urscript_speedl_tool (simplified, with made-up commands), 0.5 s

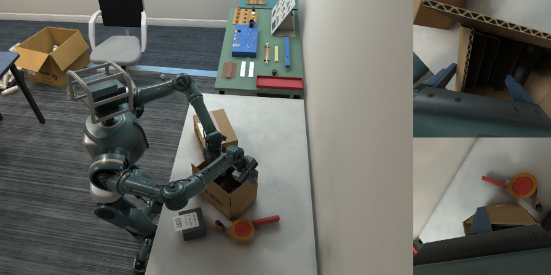R 158 1227 864, 41 91 -1, -64 28 -72, 0. L -9 1327 1029, 0 100 0, 68 0 -73, 110. Base. Camera 1496, -3 73 68, 100 4 0

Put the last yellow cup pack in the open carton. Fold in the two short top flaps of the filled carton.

right: speedl(in_tool([-0.011, 0.039, 0.127, 0.00, 0.00, -0.02]), a=5)
right: rq_move(255)
left: speedl(in_tool([0.000, 0.000, 0.000, 0.00, 0.00, 0.00]), a=5)
left: rq_move(0)
set_base([0.000, 0.000, 0.000])
